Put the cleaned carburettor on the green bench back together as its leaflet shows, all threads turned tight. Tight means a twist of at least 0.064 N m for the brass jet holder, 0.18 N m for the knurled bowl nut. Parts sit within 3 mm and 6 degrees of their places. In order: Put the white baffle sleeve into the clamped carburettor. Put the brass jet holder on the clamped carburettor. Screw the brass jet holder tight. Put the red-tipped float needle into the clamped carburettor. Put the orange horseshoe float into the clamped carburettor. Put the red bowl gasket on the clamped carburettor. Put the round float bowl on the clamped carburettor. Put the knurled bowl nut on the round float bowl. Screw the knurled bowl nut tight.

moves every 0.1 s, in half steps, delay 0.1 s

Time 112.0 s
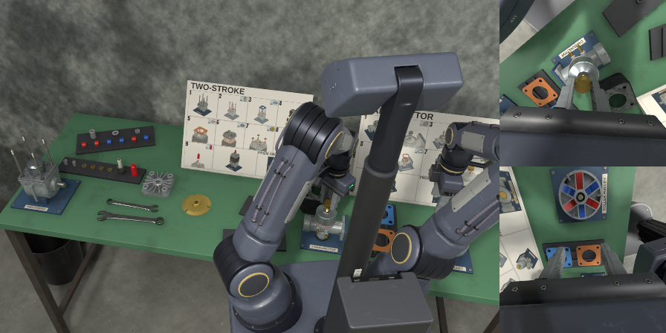C544 R632743466500600500485500401056e630641400 L560752471500600500433500574025e532644417

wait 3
L496508497
L496516497
L496516497
L498510500
L498510500
L498510498
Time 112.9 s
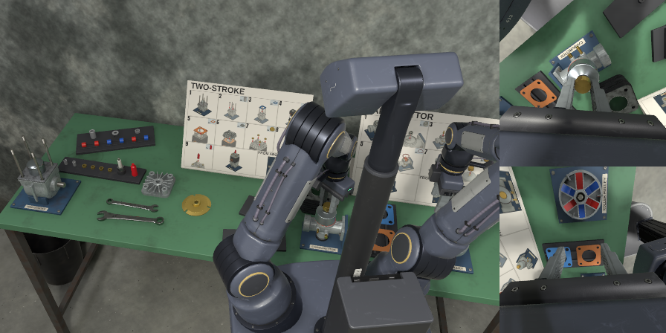C544 R632743466500600500485500401056e630641400 L559755471500600500433500574025e533645418

hold
hold
L498504498500546500500
L498504498500592500500
L498504498500608500500
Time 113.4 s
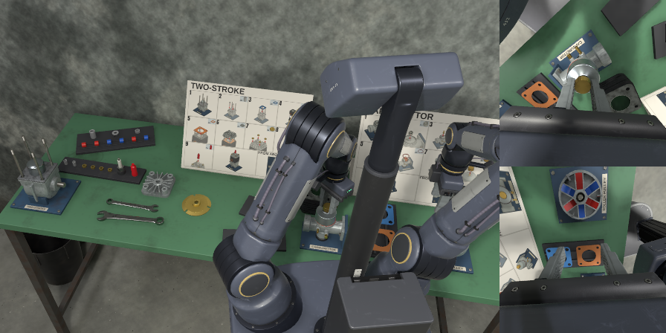C544 R632743466500600500485500401056e630641400 L560756471500600500443500582025e532645420

L498504498500612500500
L499504496500616500500
L497504495500616500500
L496504497500614500500
L496504497500614502500
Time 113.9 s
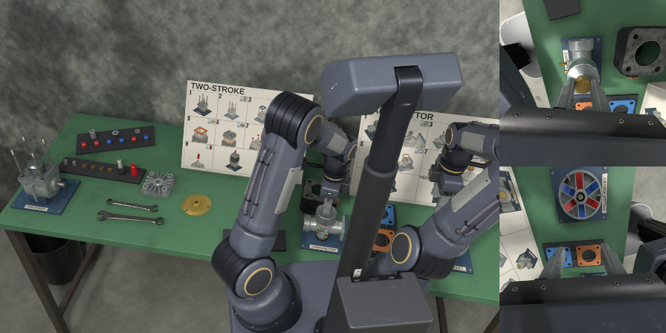C544 R632743466500600500485500401056e630641400 L560756471500600500540500592025e522644427

L496504497500614502500
L497504495500612500500
L497504495500612500500
L496504497500616500500
L496504497500614500500
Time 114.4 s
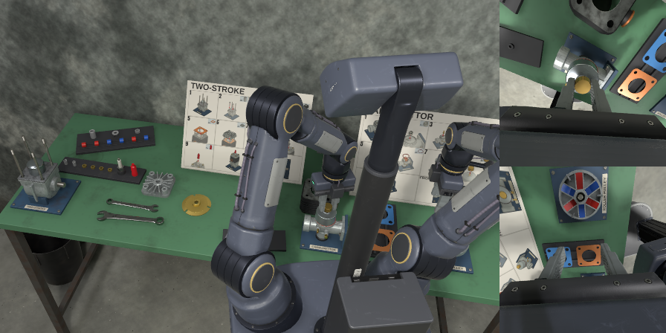C544 R632743466500600500485500401056e630641400 L559756471500600501598500522025e513646434

L496504497500612502500
L496504497500614502500
L496504497500614500500
L496504497500614500500
L496504497500614502500
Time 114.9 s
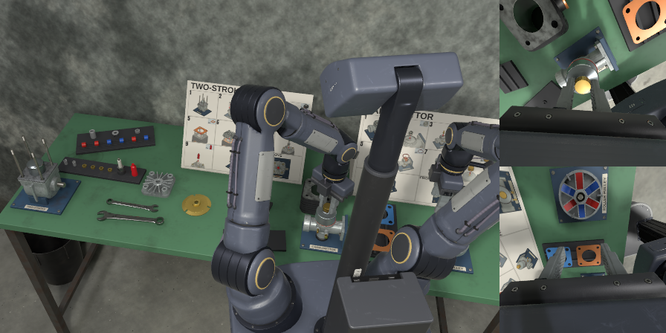C544 R632743466500600500485500401056e630641400 L559756471500600500560500420025e505649441

L496504497500612502500
L496504497500614500500
L496504497500616500500
L496504497500614502500
L498504498500612502500
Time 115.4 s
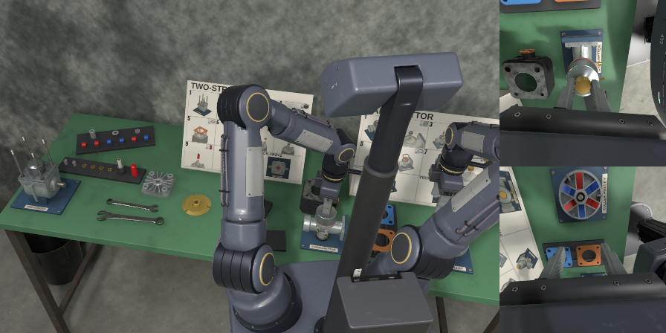C544 R632743466500600500485500401056e630641400 L559756471500600500461500408025e499654448

L498504498500612500500e475530532
L498502498500614500500
L498502498500614500500
L498502498500614500500
L498502498500614500500
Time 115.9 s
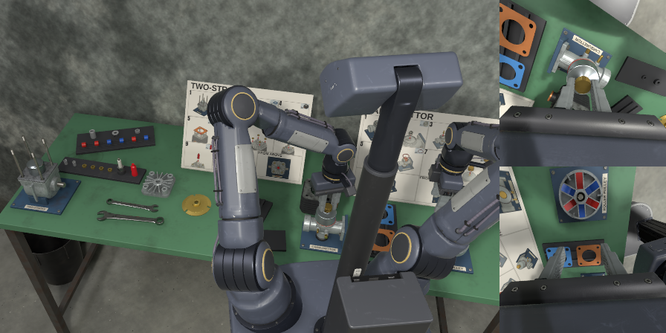C544 R632743466500600500485500401056e630641400 L559756471500600500401500487025e492660456

L498502498500614500500
L498502498500614500500
L499502496500614500500
L499502496500606500500
L499502496500568500500
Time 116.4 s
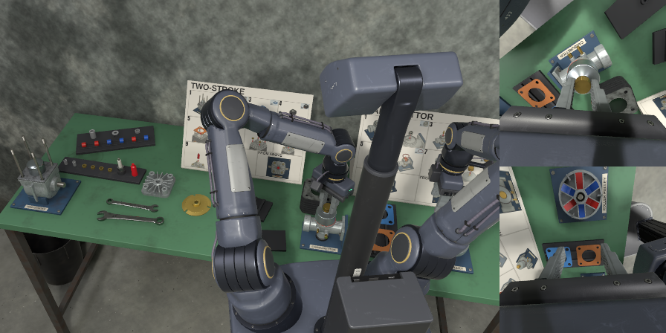C544 R632743466500600500485500401056e630641400 L560756471500600500439500579025e488668462

L498502498500526500500
hold
hold
L498502498500500500510
L498502498500500500508
hold
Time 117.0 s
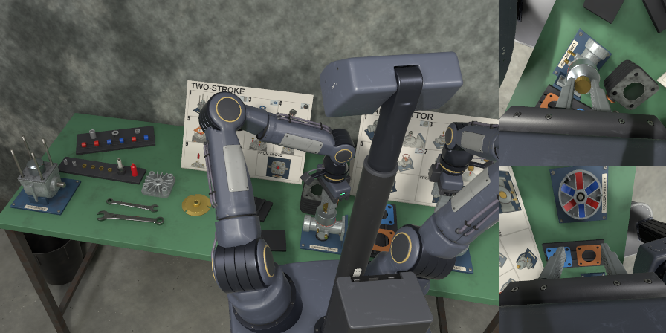C544 R632743466500600500485500401056e630641400 L560756471500600500465500594025e487670463

hold
hold
hold
L498500498500492500500
L498500498500454500500e503492494
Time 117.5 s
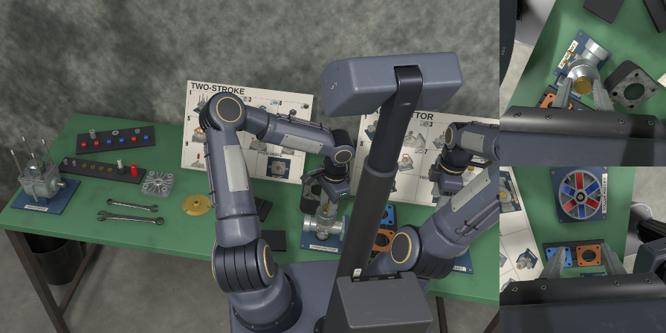C544 R632743466500600500485500401056e630641400 L559757471500600500464500593033e487671463

L498498498500412500500
L498498498500392500500
L498498498500390500500
L498498500500388500500
L498498500502386500500
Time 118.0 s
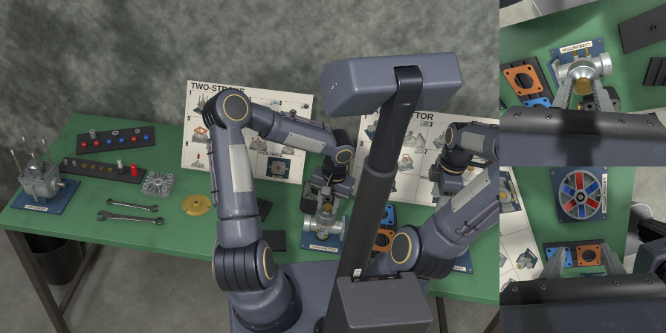C544 R632743466500600500485500401056e630641400 L559757471500600500407500536033e490665459

L498498498502388500500
L498498498500388500500
L498498498500386500500
L498498498500388500500e517480480
L498500498500390500500
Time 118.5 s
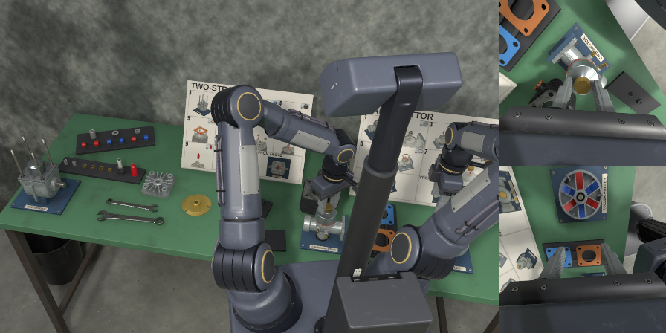C544 R632743466500600500485500401056e630641400 L559757471500600500422500437033e495657452

L498500498500386500500
L498498498502388500500
L498498498502390500500
L498498498500388500500
L498498498500388500500
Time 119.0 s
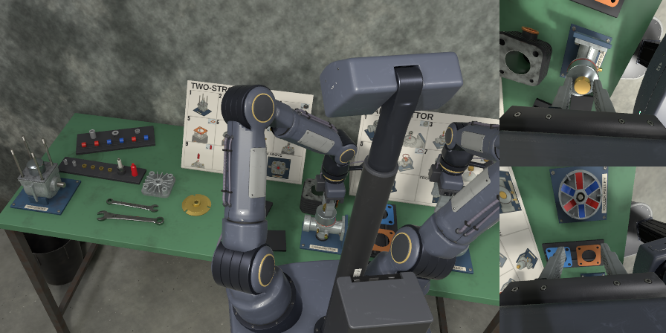C544 R632743466500600500485500401056e630641400 L559757471500600500515500401033e501652446

L498500498500390498500
L498500498500388498500
L498498498500388500500
L498498498500390500500
L500498498500388500500
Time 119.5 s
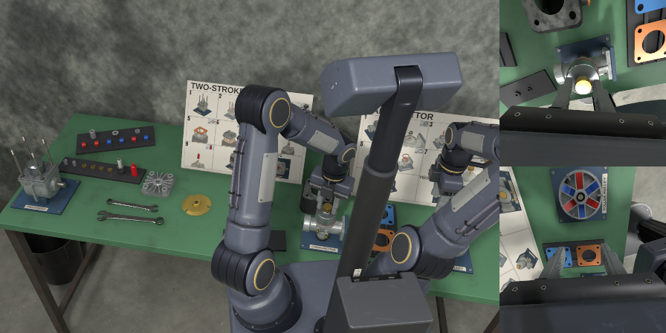C544 R632743466500600500485500401056e630641400 L559757471500600500593500463033e509648439

L499498496500386500500
L499498496500388500500
L498500498500390500500
L500500500500390500500
L500498500502390500500
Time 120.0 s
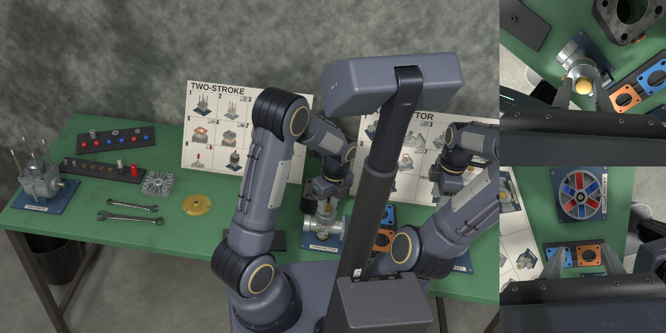C544 R632743466500600500485500401056e630641400 L559757471500600500578500562033e517645432

L498498498502390500500
L499500496500390500500
L498500498500388500500
L498498500500390500500
L498498500500390500500e530502474
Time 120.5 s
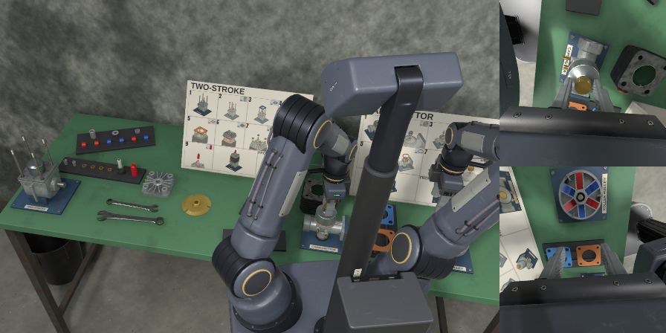C544 R632743466500600500485500401056e630641400 L560757471500600500487500599033e527645424

L498498498502394500500
L498500498502436500500e528504476
L498500498500478500500
hold
hold
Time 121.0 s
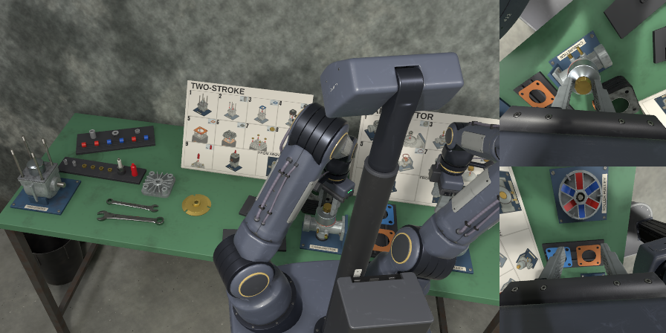C544 R632743466500600500485500401056e630641400 L560757471499600500432500573033e534646419

L498498498500502498467
hold
L498498498502500500500
hold
L498500498500500500500
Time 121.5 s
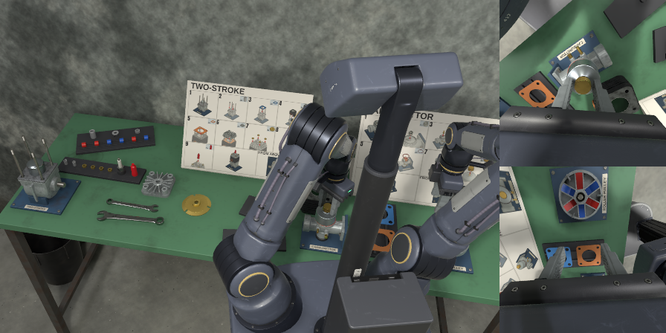C544 R632743466500600500485500401056e630641400 L560757471500600500432500574026e534646419

L498500498
L498500498500508500500
L498500498500546500500
L498500498500588500500
L498500498500608500500
